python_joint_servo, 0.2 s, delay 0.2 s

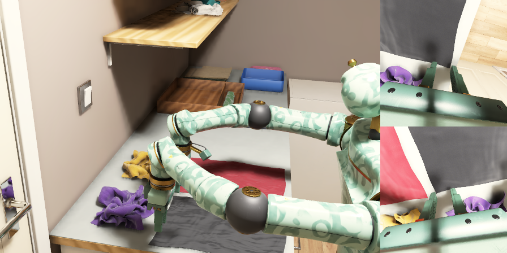R joints 107 15 -87 62 126 -114 87, 648 -105 64, 4 -1 -100, 3 100 -1, 31. L joints 110 12 -93 59 128 -109 80, 655 94 63, 4 1 -100, 2 100 1, 31. Torso joints 193. Base. Camera 427 984 740, 16 -91 -39, -98 -18 3
right.servo_j([1.875, 0.262, -1.517, 1.085, 2.194, -1.987, 1.511])
right.gripper.move(0.031)
left.servo_j([1.927, 0.215, -1.627, 1.024, 2.233, -1.895, 1.394])
left.gripper.move(0.031)
torso.move(0.193)
base.move(0.000, 0.000, 0.000)

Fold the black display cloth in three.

right.servo_j([1.789, 0.248, -1.506, 1.012, 2.101, -1.912, 1.408])
left.servo_j([1.843, 0.171, -1.621, 0.916, 2.157, -1.834, 1.305])
